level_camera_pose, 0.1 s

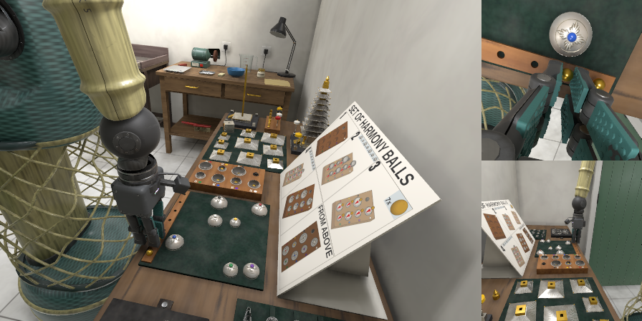R -155 399 342, 1 100 0, -15 0 -99, 11. Camera 429, 4 52 85, 100 -8 0
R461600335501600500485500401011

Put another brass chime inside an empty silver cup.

R461600335501600500485500401009
